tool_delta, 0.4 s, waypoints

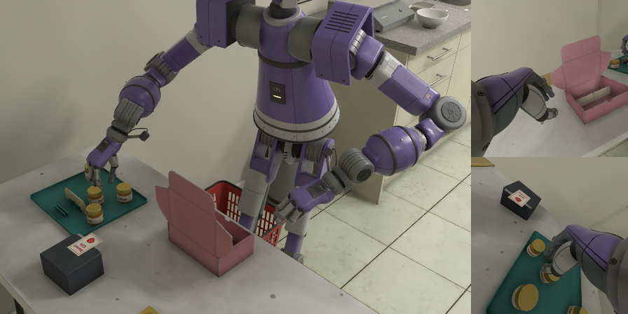R -375 945 1330, -5 100 5, -73 0 -69, 17, tips 15 31 124, 24 63 126, 6 63 125, -10 40 66. L 141 879 1091, -45 89 10, 72 29 63, 25, tips 15 -27 124, 23 -67 125, 6 -67 125, -10 -40 66. Base. Camera 1054, 1 54 84, 100 -2 0

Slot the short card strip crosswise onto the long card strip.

R412566524500485497501i500500499m500500500r500500500 L500500500500500500499t500500500i500500500m500500500r500501499 B500500500
